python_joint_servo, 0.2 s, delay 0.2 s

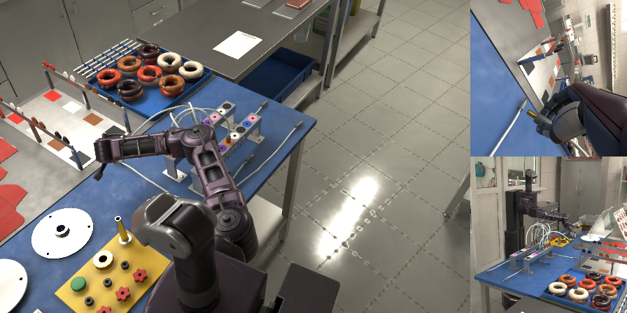R joints 78 53 -89 78 35 -70 45, 599 -412 130, -9 -49 -87, 96 -26 5, 10, tips 13 28 104, 19 51 105, 6 51 105, -9 35 47, -18 35 43. Torso joints 748. Base. Camera -123 230 1077, 30 -62 -73, -90 -43 0
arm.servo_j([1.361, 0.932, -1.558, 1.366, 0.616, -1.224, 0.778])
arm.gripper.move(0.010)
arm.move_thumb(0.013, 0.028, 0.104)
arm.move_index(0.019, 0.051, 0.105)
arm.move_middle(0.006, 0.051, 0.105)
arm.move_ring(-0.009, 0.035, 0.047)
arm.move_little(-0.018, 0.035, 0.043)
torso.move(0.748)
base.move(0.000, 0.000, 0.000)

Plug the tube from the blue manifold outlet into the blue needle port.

arm.servo_j([1.539, 1.190, -1.621, 1.685, 0.598, -0.985, 0.405])
arm.gripper.move(0.000)
arm.move_thumb(0.015, 0.051, 0.094)
arm.move_index(0.018, 0.040, 0.101)
arm.move_middle(0.005, 0.038, 0.099)
torso.move(0.744)
